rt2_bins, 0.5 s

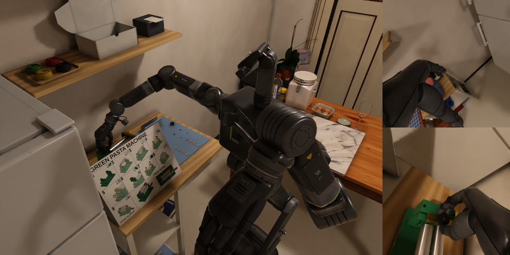R 412 -604 142, 0 -2 -100, 100 6 0, 17, tips 9 29 125, 29 58 126, 12 64 126, -10 41 62, -22 41 56. L 515 322 622, 0 0 -100, -100 0 0, 96, tips 15 12 123, 21 -106 124, 4 -106 125, -13 -107 122, -28 -104 102. Base. Camera 746 514 1090, -50 -62 -61, -77 63 -2

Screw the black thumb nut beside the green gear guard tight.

0 128 128 128 128 128 128 246 132 129 127 123 132 128 123 126 127 128 128 128 128 128 128 128 128 128 128 128 128 0 128 128 128 128 128 128 128 128 128 128 128 128 128 128 128 128 128 128
